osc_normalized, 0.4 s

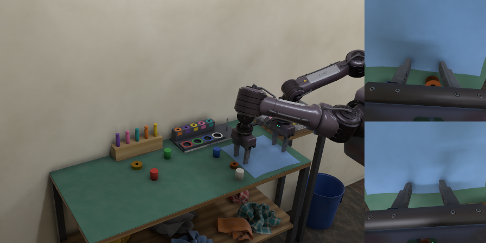R 470 97 17, 0 0 -100, 100 4 0, 54. L 461 309 20, 0 0 -100, -100 -4 0, 55. Base. Camera -758 1285 1038, 76 -43 -49, -47 -88 4

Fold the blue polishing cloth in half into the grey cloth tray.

[0.001, 0.001, -0.016, 0.000, 0.000, 0.000, 0.03, 0.003, 0.004, -0.027, 0.000, 0.000, 0.000, 0.00, 0.000, 0.000, 0.000]
